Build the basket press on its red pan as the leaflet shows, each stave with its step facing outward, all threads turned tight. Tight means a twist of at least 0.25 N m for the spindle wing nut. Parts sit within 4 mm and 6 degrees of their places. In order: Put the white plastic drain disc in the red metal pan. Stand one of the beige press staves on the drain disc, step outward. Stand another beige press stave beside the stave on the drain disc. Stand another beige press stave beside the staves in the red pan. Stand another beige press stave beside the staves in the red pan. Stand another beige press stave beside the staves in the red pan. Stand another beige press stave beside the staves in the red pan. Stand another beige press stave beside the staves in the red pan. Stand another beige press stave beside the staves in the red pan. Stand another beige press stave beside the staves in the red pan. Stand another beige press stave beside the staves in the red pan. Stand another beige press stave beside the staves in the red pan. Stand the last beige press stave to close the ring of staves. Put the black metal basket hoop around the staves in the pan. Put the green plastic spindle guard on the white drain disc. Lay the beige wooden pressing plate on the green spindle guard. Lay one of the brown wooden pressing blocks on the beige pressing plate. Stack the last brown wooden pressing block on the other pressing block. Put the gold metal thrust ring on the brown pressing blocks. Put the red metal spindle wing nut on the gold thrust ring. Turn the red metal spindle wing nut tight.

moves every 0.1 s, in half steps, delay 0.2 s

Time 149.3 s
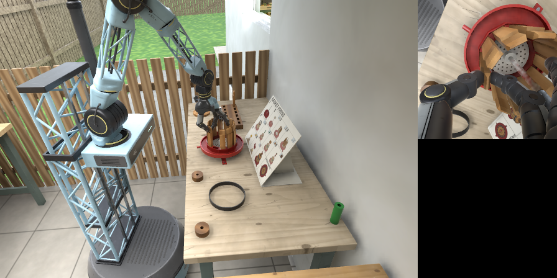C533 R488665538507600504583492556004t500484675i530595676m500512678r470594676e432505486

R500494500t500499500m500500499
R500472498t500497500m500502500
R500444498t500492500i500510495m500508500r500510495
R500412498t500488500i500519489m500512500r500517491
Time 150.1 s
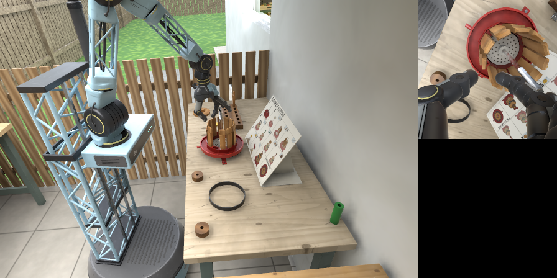C533 R488641539508600504583491556031t500471676i530615664m500525678r470612667e409497488

R500488582500506502500e548510489
R509514590500508502500r500504496
R515518590502508502500i500501499
R519516585502508500500
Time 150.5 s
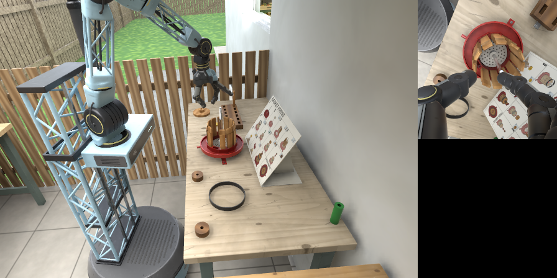C533 R488634551507600504584492553032t500471676i530624657m500526678r470623658e408497488

R525518583502510500500
R529520587502510500500
R531520591500510500500
R535520597500512498500e578542550
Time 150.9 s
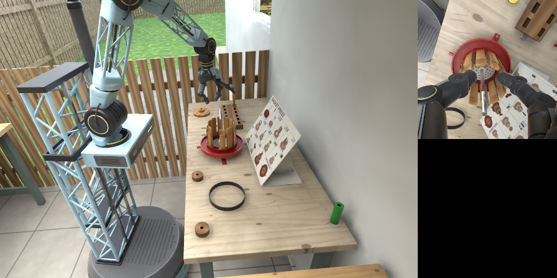C533 R493638570506600504588493547032t500471676i530624657m500526678r470624657e427503491

R537522605502512498500e576546558
R541524609502514498500e572550568
R543526615500514498500e568556578
R544526619502514498500e563560584
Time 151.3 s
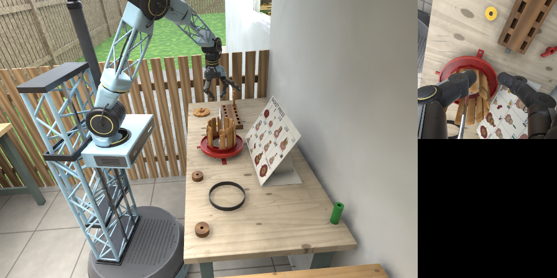C533 R502643594507600503593493537032t500471676i530625657m500526678r470625657e448515506

R544526621502514498500e555564588
R544524619502514498500e547568591
R546526621502514498500e541572593
R546526621502514496500e533578595
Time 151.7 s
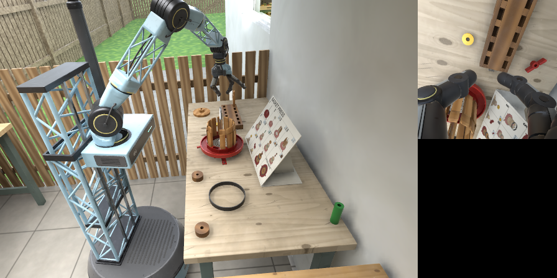C533 R510648617506600502596493528032t500471676i530625657m500526678r470625657e459525520

R546524619502514496500e527584597
R543524615502514498500
R541522609502512498500
R537522601502512498500
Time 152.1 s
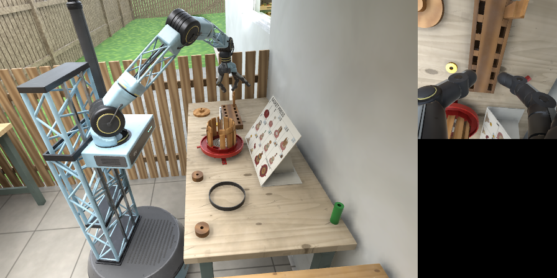C533 R521654646507600501598493516032t500471676i530625657m500526678r470625657e468548547

R533518587502510496500
R528514569502508496500
R521506545
R513502526502502498500
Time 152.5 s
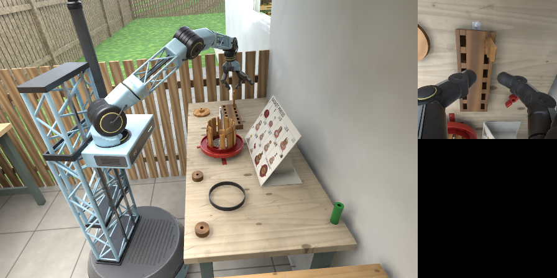C533 R527658663507600500599493509032t500471676i530625657m500526678r470625657e468563562

R506500510
hold
hold
hold
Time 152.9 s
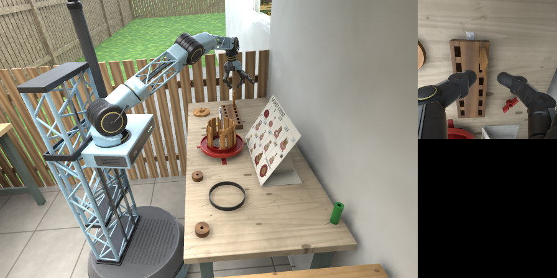C533 R529659668508600500599492507032t500471676i530625657m500526678r470625657e467572569

hold
R500510500t500502500m500498500
R500522500t500505500m500496500
R498536498
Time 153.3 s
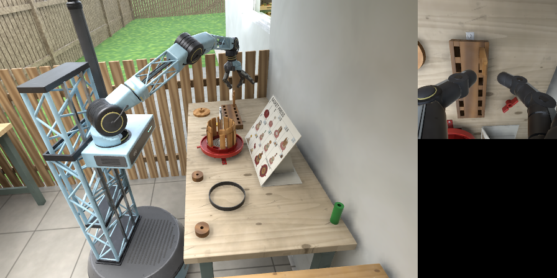C533 R529660668508600501599492507032t500471676i530625657m500526678r470625657e467572569

R498544498t500504500m500496500
R500536498500502500500t500504500m500496500
R500524500t500504500m500496500
R500508500t500504500m500496500e508506496
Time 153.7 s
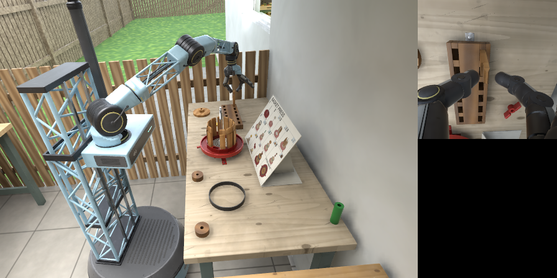C533 R529667668508600500599492507023t500476676i530625657m500522678r470625657e468574569

Rt500504500m500496500
Rt500504500m500496500
Rt500504500m500496500
Rt500504500m500496500
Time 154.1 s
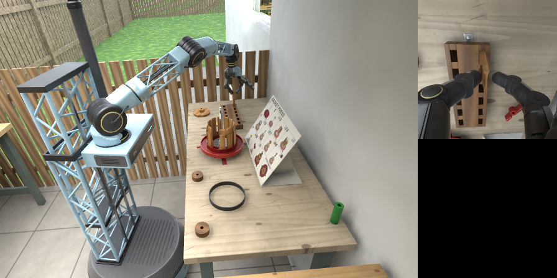C533 R529669668508600501599492507014t500480676i530625657m500517678r470625657e469576569

Rt500504500m500496500
Rt500504500m500496500
Rt500502500m500497499r500500501
Rt500506497i500495504m500489495r500496504
Rt500511495i500493506m500481491r500493506
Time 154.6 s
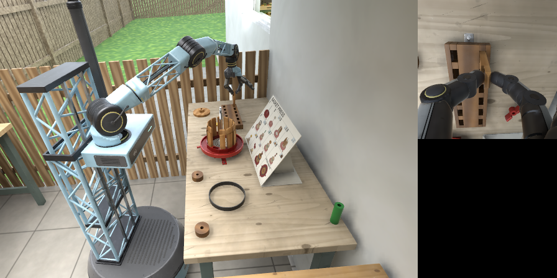C533 R529669668508600501599492507006t500484676i530625657m500514678r470625657e469576569

Rt500513494i500493506m500479490r500493506
Rt500513494i500492506r500492506
Ri500492506r500492506
Ri500492506r500492506
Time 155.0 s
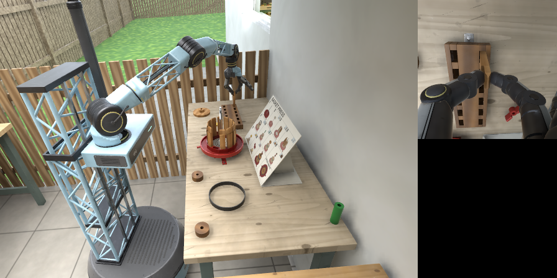C533 R529669668508600501599492507003t500485675i530618662m500512677r470618662e469576569

R500486500i500492505r500492505
R500464500i500492505r500492505
R494438486500498500500i500492505r500492505
R485420460500496500500i500492505r500492505
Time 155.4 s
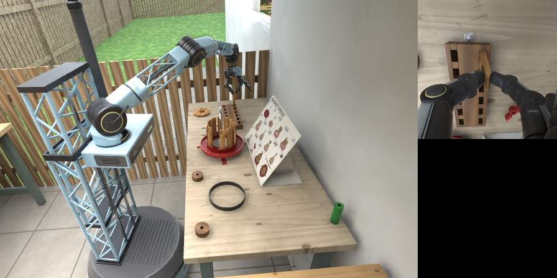C533 R529666668508600501599492507003t500485675i530607670m500512677r470607670e469574569

R478422433500494500500i500491504r500492504
R471438413500488500500
R465454403500484502500e495402402
R461458393500478502500i500498501r500496501e491406396
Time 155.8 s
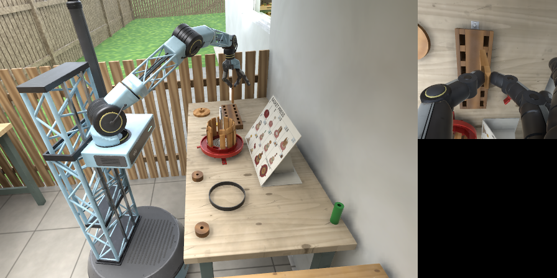C533 R526652658509600501599491511003t500485675i530598675m500512677r470599675e467560560

R458460385498476502500e483410394
R457460385498474502500
R456464385498474504500
R458464383500474504500
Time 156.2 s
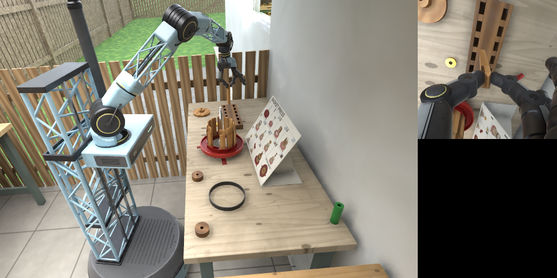C533 R517644636509600503596491527003t500485675i530595676m500512677r470594676e464539538

R458464383500474502500e459432399
R459464385498474502500e453440405
R459468389498476502500e447446414
R461470397498478502500
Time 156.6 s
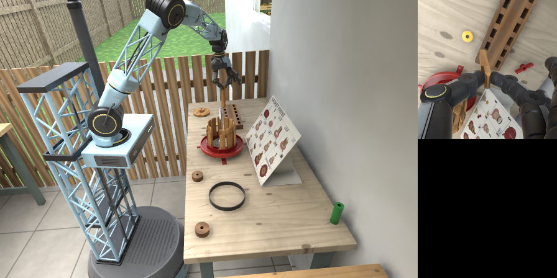C533 R507635608508600505588490547003t500485675i530595676m500512677r470594676e453519512

R465470401498478502500
R467472409498478504500
R469474415498480504500
R472474419498482502500
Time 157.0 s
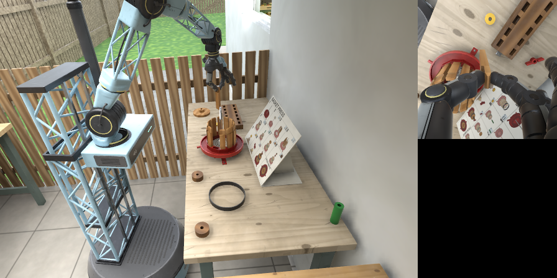C533 R499629587507600506579491561003t500485675i530595676m500512677r470594676e438508496

R472474419498482502500e419466470
R473476417500482502500e402464493
R475476415500482502500e394466507
R479476411498482502500e396472515
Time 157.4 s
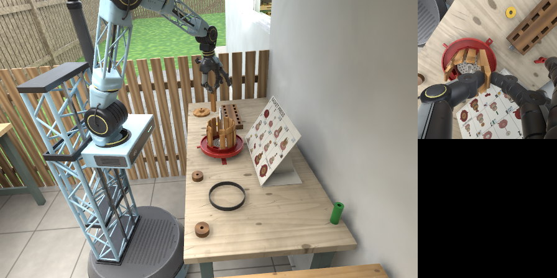C533 R493625572506600506570491570003t500485675i530595676m500512677r470594676e426502490

R485478404498480502500
R499482398498478502500
R517488387498476500500
R529504397500478500500
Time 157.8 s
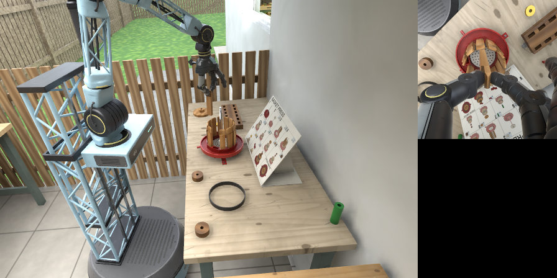C533 R489620549505600507558492581003t500485675i530595676m500512677r470594676e399495493

R528524423500482502500
R521534455498486502500
R511532480498492500500
R502520494498496498500
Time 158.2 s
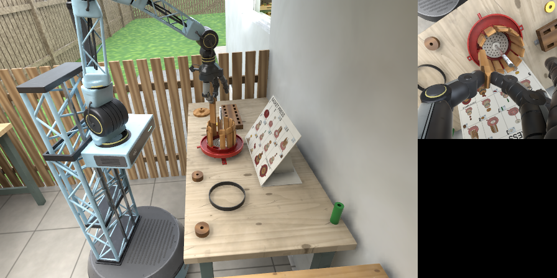C533 R494623533503600508546491588003t500485675i530595676m500512677r470594676e398495491

hold
hold
hold
R500518500
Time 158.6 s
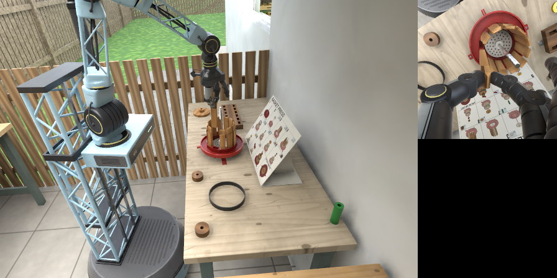C533 R495626532503600507544492590003t500485675i530595676m500512677r470594676e402496489

R498542498502500498500
R500570498
R498588500
R500598500
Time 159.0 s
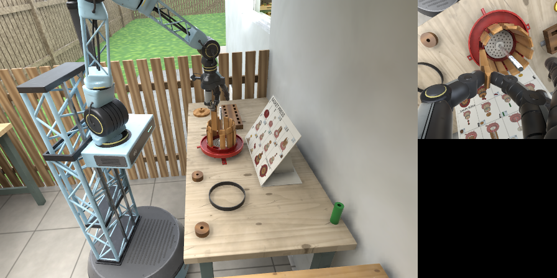C533 R495632531504600508544491590003t500485675i530595676m500512677r470594676e405497488

R500594500
R496576500
R498556500
R498542500
